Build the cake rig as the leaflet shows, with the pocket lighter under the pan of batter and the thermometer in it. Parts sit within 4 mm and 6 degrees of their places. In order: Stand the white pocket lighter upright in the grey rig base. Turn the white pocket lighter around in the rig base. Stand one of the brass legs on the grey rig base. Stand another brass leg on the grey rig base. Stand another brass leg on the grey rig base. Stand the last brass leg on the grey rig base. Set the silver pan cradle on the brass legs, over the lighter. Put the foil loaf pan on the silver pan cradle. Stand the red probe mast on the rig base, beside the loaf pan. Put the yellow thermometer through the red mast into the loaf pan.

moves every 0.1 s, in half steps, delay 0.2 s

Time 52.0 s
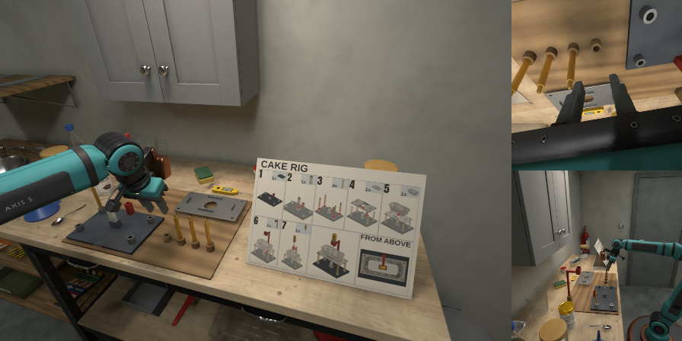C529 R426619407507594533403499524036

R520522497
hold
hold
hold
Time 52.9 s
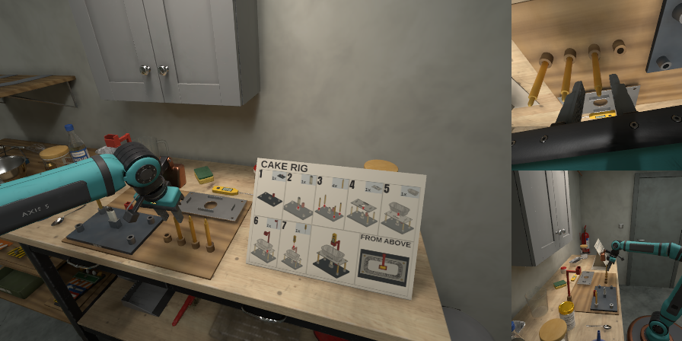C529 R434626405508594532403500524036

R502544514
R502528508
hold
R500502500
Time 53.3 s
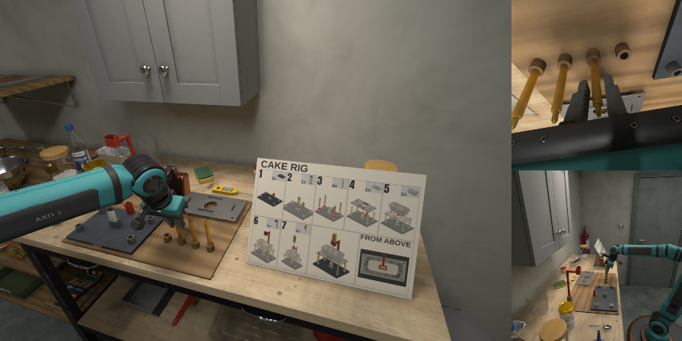C529 R435635408508594532403500525022

R499498498500500500478
hold
hold
hold
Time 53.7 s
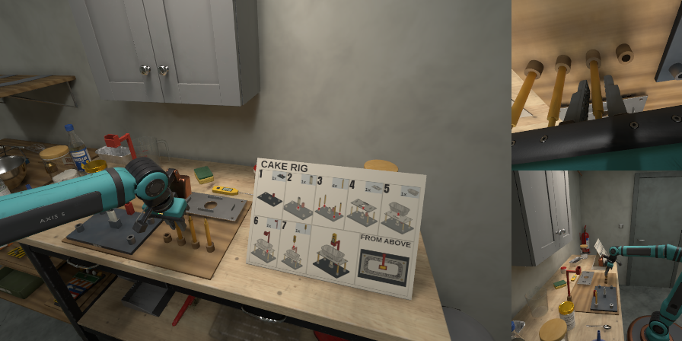C529 R435637409508594532403500525014

R498494499
R498474499
R496450499
R480434501
R456432505
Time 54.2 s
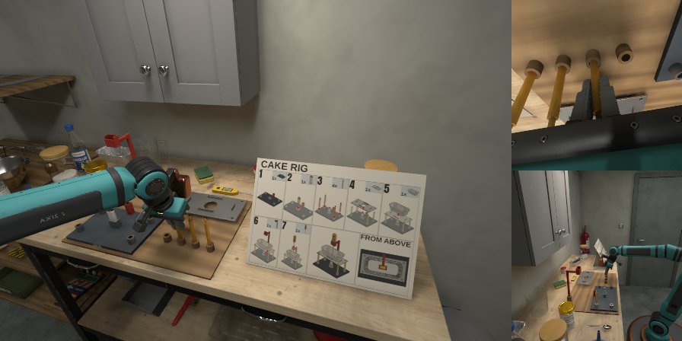C529 R435636409508594532403500525011

R417448513
R387468519
R369484522
R363490521
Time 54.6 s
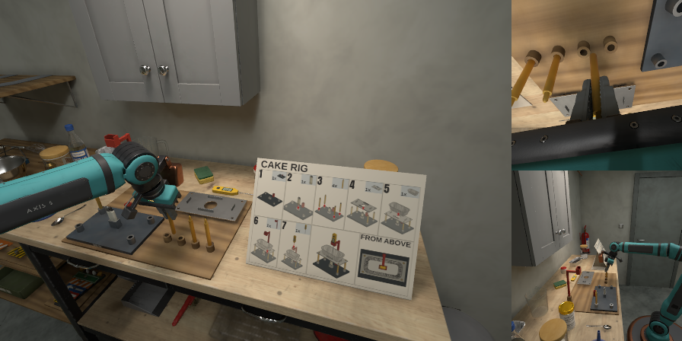C529 R429626410509594532403500525011

R361492524
R360492524
R360492524
R361490522
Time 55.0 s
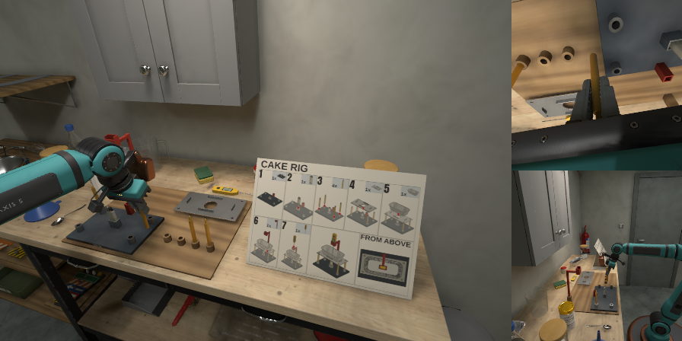C529 R406623414509594532403501525011

R361490522
R362492524
R360492524
R360492524
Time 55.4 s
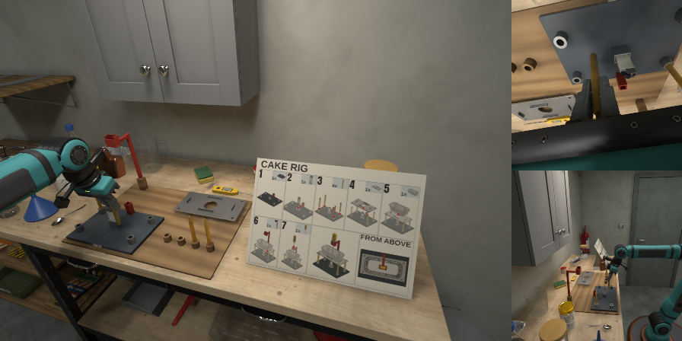C529 R383622418509594532403501525011

R363494523
R371500521
R403518515
R438532510
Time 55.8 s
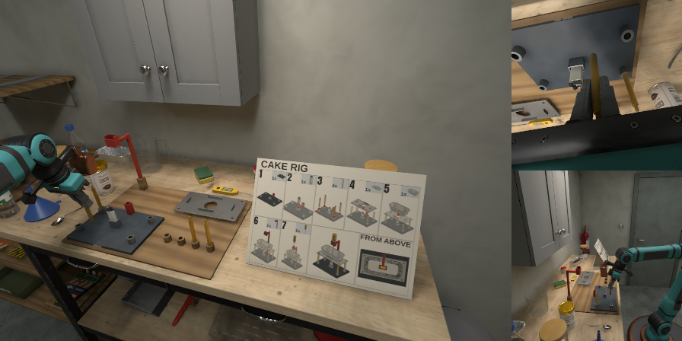C529 R360621423509594532403501525011

R474530503
R492518500500500500500
R498504499
hold
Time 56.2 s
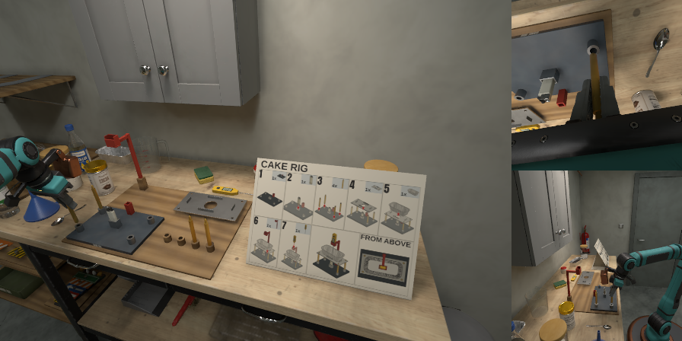C529 R347625425509594532403500525011

hold
hold
R501506498
R504516499
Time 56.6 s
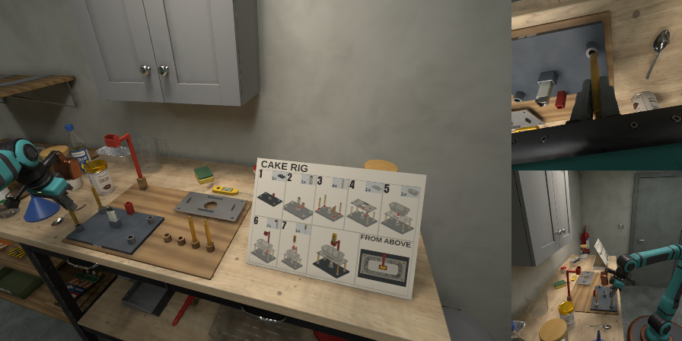C529 R346626425509594532403501525011

R504524499
R501528498
R499528498
R499526498
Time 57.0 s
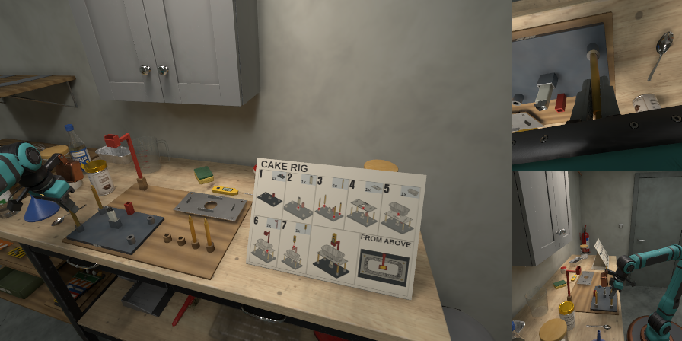C529 R347629425509594532403501525011

R499518498
hold
hold
hold
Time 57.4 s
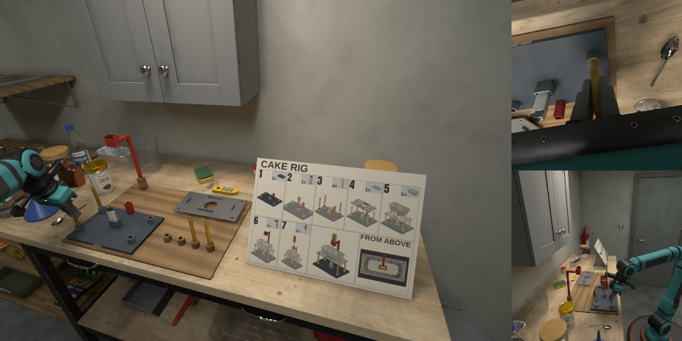C529 R347634425509594532403501525011

R499500498501500502525
hold
hold
hold
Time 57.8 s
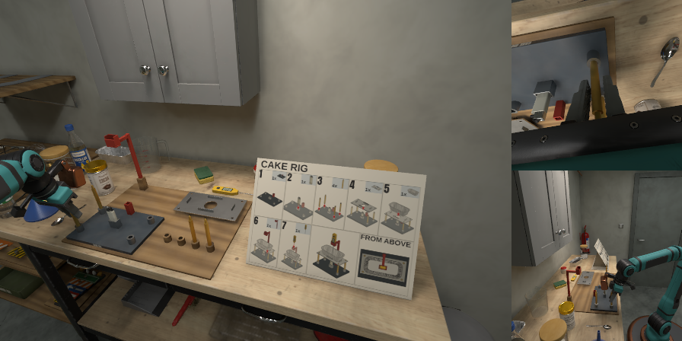C529 R347634425508594532403500525030

R499492496
R497470490
R499446480
R506424466
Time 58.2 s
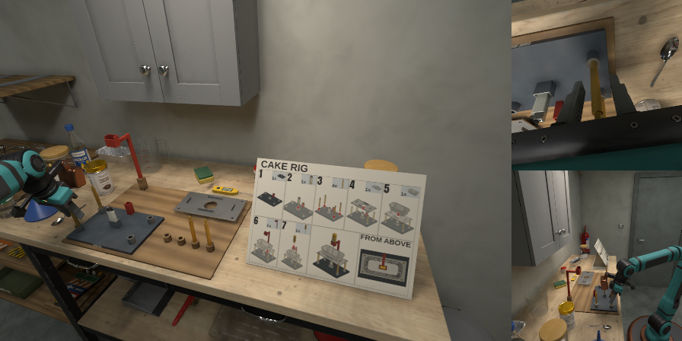C529 R347634425508594532403500525036

R521420453500504500500
R555442440500508500500
R590472433500514500500
R613496429500516500500
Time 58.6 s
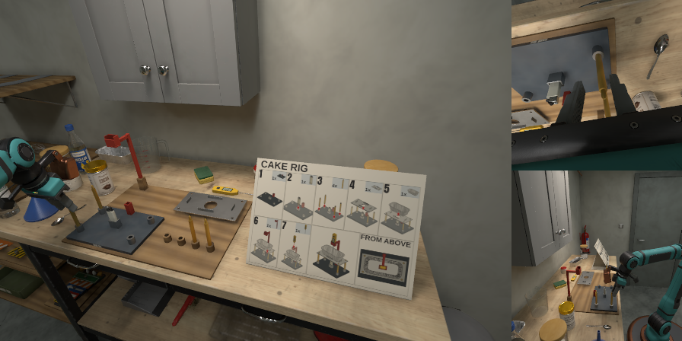C529 R348622420508594532403500526036

R624504432499516498500
R626504440499514498500
R626504449499514498500
R625500464499512498500
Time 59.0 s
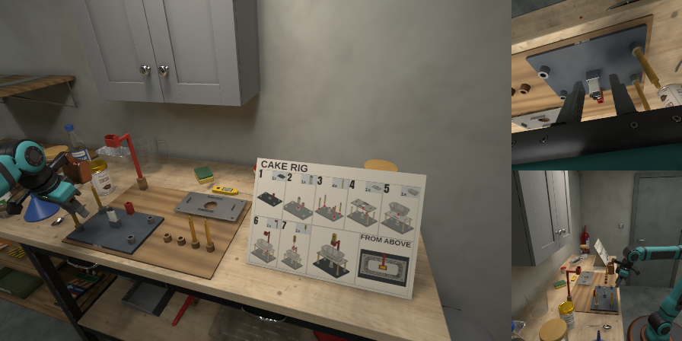C529 R367621408511594531406499534036

R625500474499510498500
R628498484499508498500
R632496489501508497500
R638496491501508497500
